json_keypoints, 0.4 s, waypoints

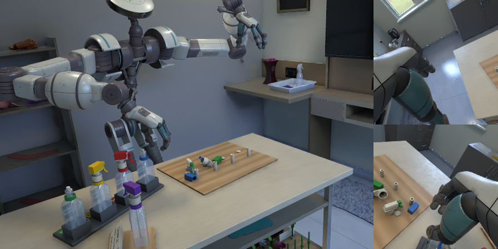R 622 -331 184, -6 19 -98, 96 28 0, 36, tips 21 29 153, 34 86 155, 9 86 155. L 544 365 468, 0 0 -100, -100 0 0, 119, tips 21 14 152, 30 -130 154, 6 -130 154. Base. Camera 1637 -1058 656, -72 63 -31, 68 73 -9
{"right": {"points": [629.3, -353.8, 301.7, 595.0, -338.5, 184.3, 649.2, -322.8, 184.1], "thumb": [20.9, 29.4, 153.1], "index": [33.7, 86.4, 154.5], "middle": [9.3, 86.2, 154.7]}, "left": {"points": [544.3, 364.6, 588.1, 474.6, 364.7, 468.2, 613.6, 364.7, 468.0], "thumb": [21.5, 13.7, 151.9], "index": [29.9, -129.7, 153.6], "middle": [5.8, -130.2, 154.5]}, "base": [0.0, 0.0, 0.000]}

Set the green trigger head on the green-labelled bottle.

{"right": {"points": [633.6, -259.3, 254.5, 605.3, -270.8, 135.1, 645.5, -231.4, 135.0], "thumb": [21.0, 29.1, 153.1], "index": [33.6, 86.2, 154.5], "middle": [9.3, 86.1, 154.7]}, "left": {"points": [544.5, 365.0, 587.8, 474.7, 364.9, 467.9, 613.7, 364.9, 467.6]}, "base": [0.0, 0.1, 0.000]}
